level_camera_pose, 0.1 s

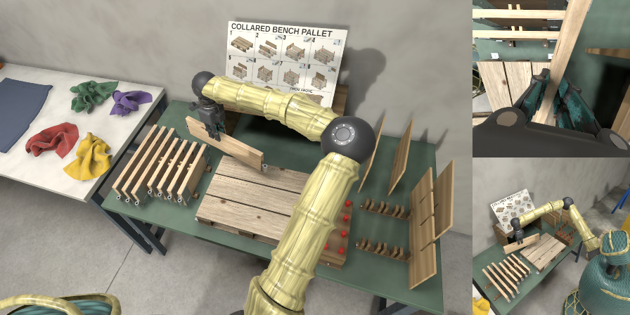R -164 810 735, -1 100 0, 58 0 81, 18. Base. Camera 1062, -9 79 60, 99 11 0
R459702434499600500558500581018 B500500500

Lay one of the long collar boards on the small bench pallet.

R472702432500600500545500589000
